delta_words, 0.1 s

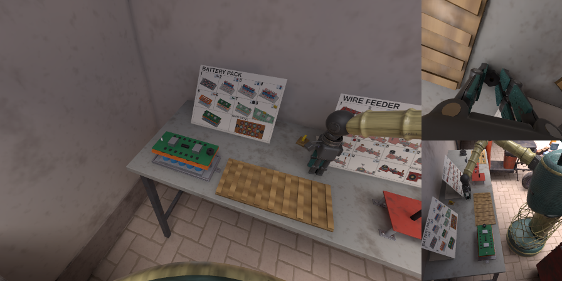R 431 639 517, 0 100 0, 25 0 97, 27. Base. Camera 667, 0 69 73, 100 0 0

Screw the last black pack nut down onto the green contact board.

R up 8 tipaway 0 close 17 B500500500
